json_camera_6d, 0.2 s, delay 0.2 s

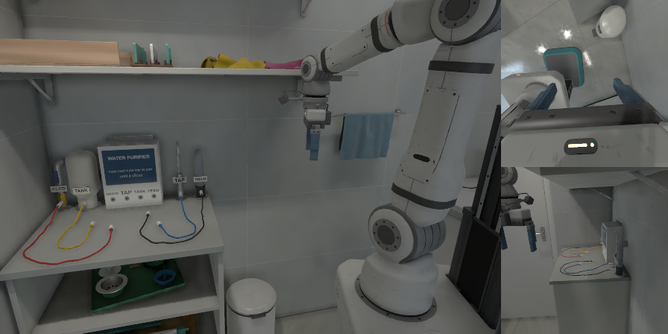R 176 -47 853, -1 96 29, 9 -29 95, 110. Base. Camera 488, 1 -96 -29
{"arm": {"position": [0.176, -0.047, 0.853], "rotation": [-0.996, -0.035, 0.086, 0.093, -0.291, 0.952], "gripper": 0.110}, "base": [0.000, 0.000, 0.000]}

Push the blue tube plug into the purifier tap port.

{"arm": {"position": [0.175, -0.011, 0.864], "rotation": [-0.996, -0.034, 0.086, 0.093, -0.291, 0.952], "gripper": 0.110}, "base": [0.000, 0.000, 0.000]}
